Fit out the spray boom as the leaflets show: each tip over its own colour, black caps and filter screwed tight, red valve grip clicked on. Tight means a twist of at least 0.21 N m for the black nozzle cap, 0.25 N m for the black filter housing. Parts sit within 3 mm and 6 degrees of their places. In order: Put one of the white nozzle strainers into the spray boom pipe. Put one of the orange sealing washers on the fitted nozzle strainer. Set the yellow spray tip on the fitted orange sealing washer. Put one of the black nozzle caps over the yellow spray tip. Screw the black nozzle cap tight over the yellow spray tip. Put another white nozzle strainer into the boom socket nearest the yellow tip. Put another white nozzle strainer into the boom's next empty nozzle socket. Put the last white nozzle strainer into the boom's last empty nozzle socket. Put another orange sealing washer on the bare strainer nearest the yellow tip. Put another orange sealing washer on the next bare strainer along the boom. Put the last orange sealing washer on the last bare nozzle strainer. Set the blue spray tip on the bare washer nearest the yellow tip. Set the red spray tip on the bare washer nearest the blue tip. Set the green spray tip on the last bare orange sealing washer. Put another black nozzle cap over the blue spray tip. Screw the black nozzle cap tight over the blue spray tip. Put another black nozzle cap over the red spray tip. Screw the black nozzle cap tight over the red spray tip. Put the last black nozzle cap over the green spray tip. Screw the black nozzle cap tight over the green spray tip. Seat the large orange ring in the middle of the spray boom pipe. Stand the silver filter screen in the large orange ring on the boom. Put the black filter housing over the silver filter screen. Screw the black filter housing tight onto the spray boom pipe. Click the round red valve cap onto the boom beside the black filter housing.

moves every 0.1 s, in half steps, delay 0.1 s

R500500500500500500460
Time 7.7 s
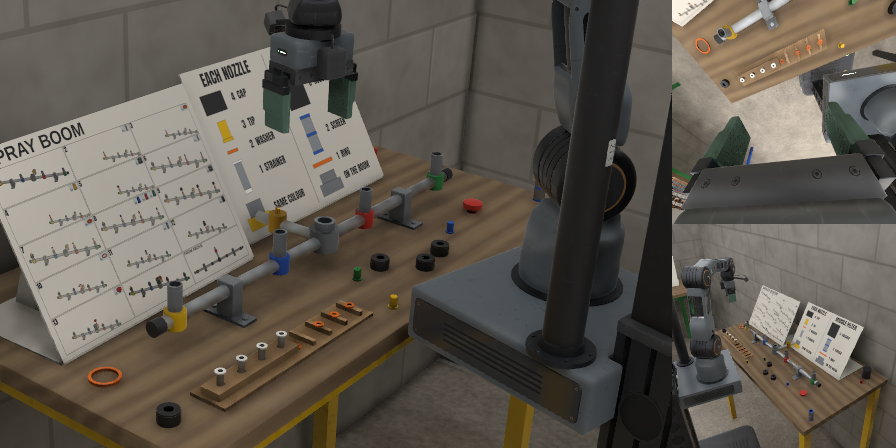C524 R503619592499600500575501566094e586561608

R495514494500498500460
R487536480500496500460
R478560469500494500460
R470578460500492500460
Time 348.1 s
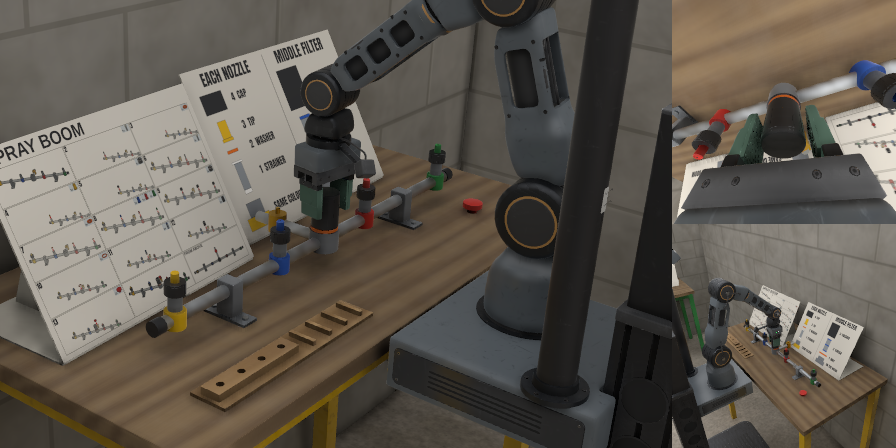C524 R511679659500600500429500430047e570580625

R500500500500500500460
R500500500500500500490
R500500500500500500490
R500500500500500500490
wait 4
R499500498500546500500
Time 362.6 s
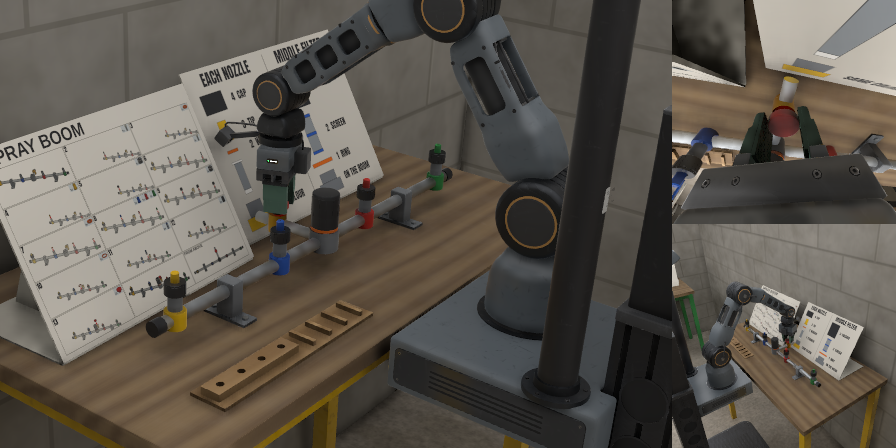C524 R492684674500600501521499598034e552589637

R498496501
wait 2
R498496501500500500510
R498496501500500500509
hold
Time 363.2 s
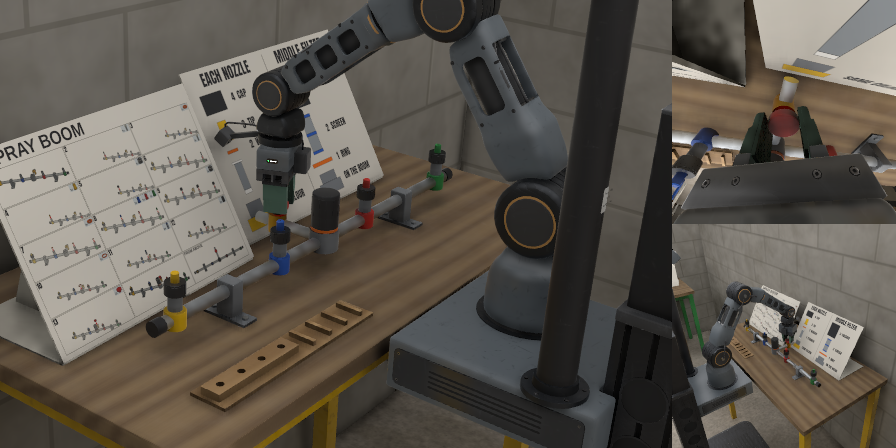C524 R492684674500600501521499598034e552589636

hold
hold
hold
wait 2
R502476499500500500540
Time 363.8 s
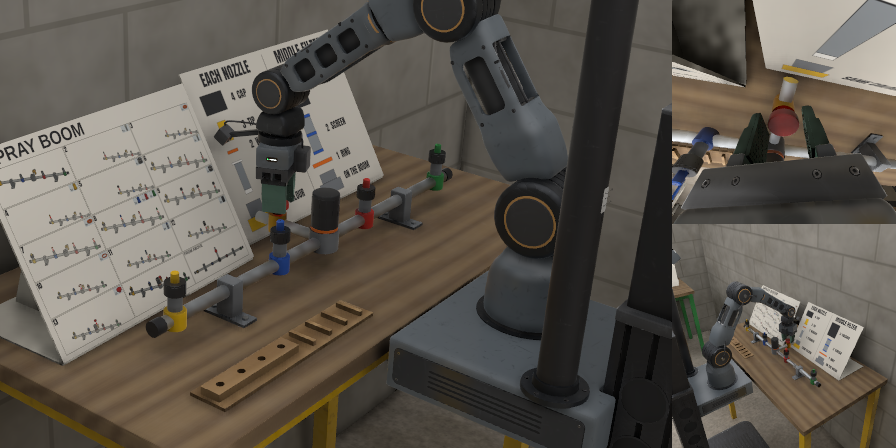C524 R492684674500600500521500598043e552589636

R506452495500500500540
R520438486500500500540
R534440476499500498540
R545442467500500500540
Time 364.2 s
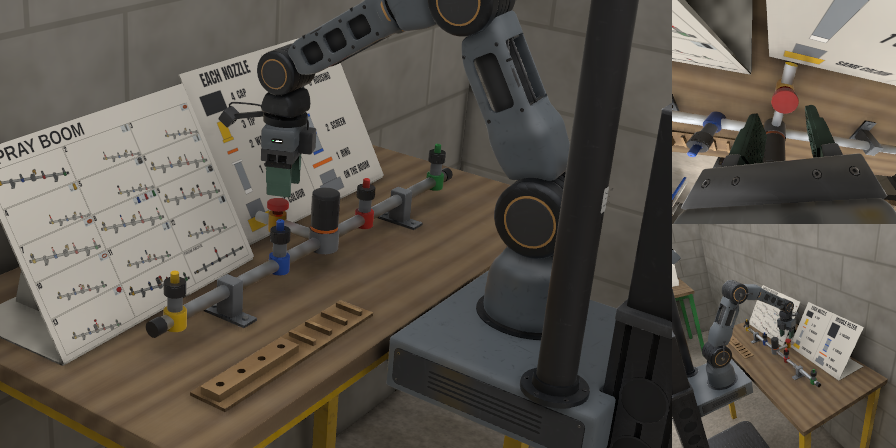C524 R494674672500600500521500598054e557586633

R550444463500500500535
R550446463
R551446464
R551448464
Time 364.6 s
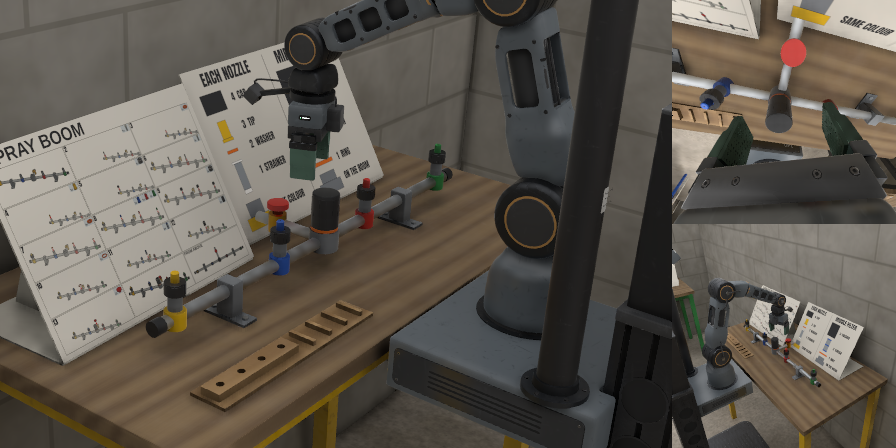C524 R505662664500600501521500598090e570580625

R550448463
R544454468
R534464476
R518482487
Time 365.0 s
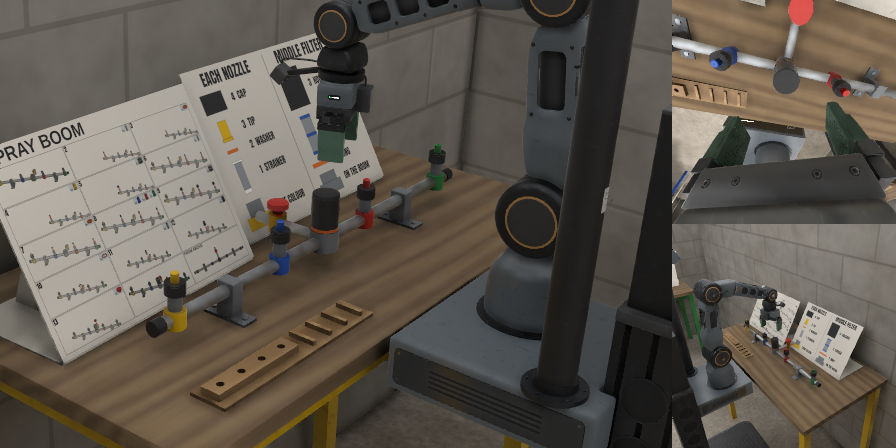C524 R515651656500600501521500598094e584577617

hold
R500500500
hold
hold
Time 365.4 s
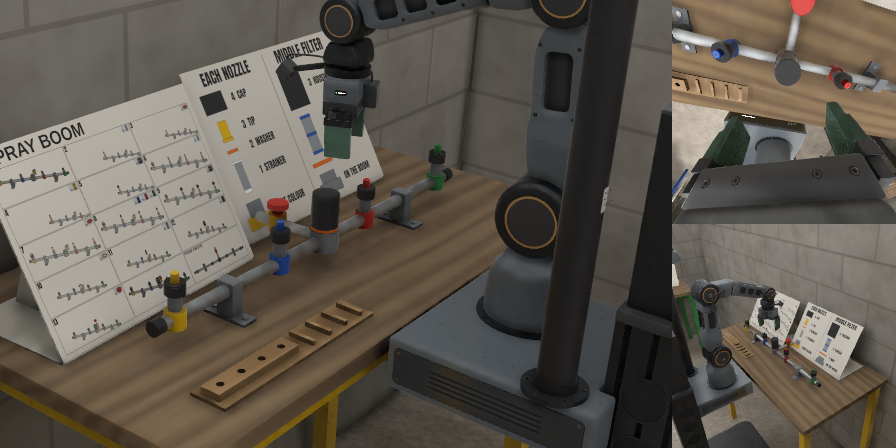C524 R517650655500600500521500598094e587577615

hold
hold
hold
hold
